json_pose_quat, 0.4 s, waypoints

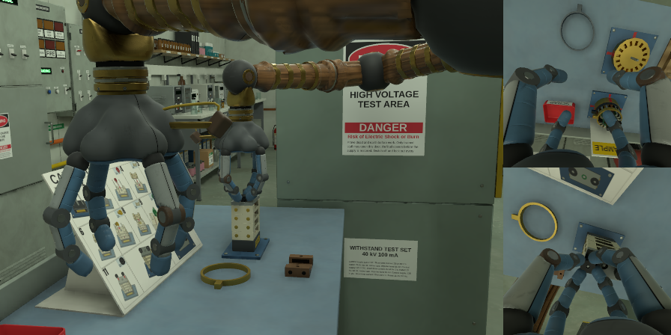R 712 -113 993, -1 0 -100, -25 -97 0, 20, tips 0 -19 177, 20 -4 177, 5 20 177, -19 3 176. L 539 541 1079, 0 0 -100, -93 37 0, 99, tips 0 59 179, 60 0 179, 0 -59 179, -59 0 179. Camera 155 1022 1274, 42 -89 -17, -91 -42 -2
{"right": {"position": [0.712, -0.113, 0.993], "rotation": [0.001, -0.992, 0.127, 0.004], "gripper": 0.020, "thumb": [0.000, -0.019, 0.177], "index": [0.020, -0.004, 0.177], "middle": [0.005, 0.020, 0.177], "ring": [-0.019, 0.003, 0.176]}, "left": {"position": [0.539, 0.541, 1.079], "rotation": [0.001, 0.559, -0.829, 0.000], "gripper": 0.099, "thumb": [0.000, 0.059, 0.179], "index": [0.060, 0.000, 0.179], "middle": [0.000, -0.059, 0.179], "ring": [-0.059, 0.000, 0.179]}}

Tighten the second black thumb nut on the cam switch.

{"right": {"position": [0.714, -0.113, 0.995], "rotation": [0.000, -0.990, 0.140, 0.003], "gripper": 0.005, "thumb": [0.000, -0.005, 0.169], "index": [-0.001, 0.004, 0.165], "middle": [-0.004, -0.002, 0.164], "ring": [0.001, -0.002, 0.164]}, "left": {"position": [0.539, 0.540, 1.079], "rotation": [0.004, 0.559, -0.829, 0.001], "middle": [0.000, -0.060, 0.179], "ring": [-0.060, 0.000, 0.179]}}
